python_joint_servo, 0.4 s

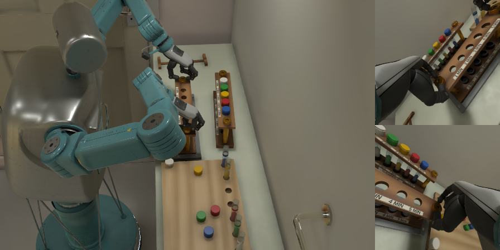R joints 132 19 -100 127 78 -96 123, 445 -59 110, 5 -2 -100, 95 -29 5, 11, tips 11 29 105, 18 67 107, 7 44 65. L joints 138 63 -110 140 73 -66 65, 450 193 110, 4 -1 -100, -96 29 -5, 12, tips 22 -28 105, 18 -66 106, 7 -44 65. Torso joints 191. Base. Camera 367 -966 1066, 6 70 -72, 100 -8 0
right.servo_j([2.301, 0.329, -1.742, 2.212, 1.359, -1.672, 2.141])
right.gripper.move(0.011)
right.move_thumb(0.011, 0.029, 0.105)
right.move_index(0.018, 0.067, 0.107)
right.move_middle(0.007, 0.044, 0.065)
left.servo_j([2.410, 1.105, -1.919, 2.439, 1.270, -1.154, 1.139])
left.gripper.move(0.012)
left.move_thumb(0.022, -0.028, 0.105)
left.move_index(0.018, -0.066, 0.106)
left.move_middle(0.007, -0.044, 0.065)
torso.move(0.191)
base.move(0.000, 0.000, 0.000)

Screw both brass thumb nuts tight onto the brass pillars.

right.servo_j([2.313, 0.336, -1.729, 2.210, 1.387, -1.685, 2.136])
right.gripper.move(0.000)
right.move_thumb(0.013, 0.033, 0.104)
right.move_index(0.019, 0.062, 0.106)
right.move_middle(0.007, 0.044, 0.064)
left.servo_j([2.423, 1.094, -1.904, 2.435, 1.308, -1.165, 1.122])
left.gripper.move(0.000)
left.move_thumb(0.021, -0.033, 0.104)
left.move_index(0.019, -0.061, 0.105)
left.move_middle(0.007, -0.044, 0.064)
torso.move(0.190)
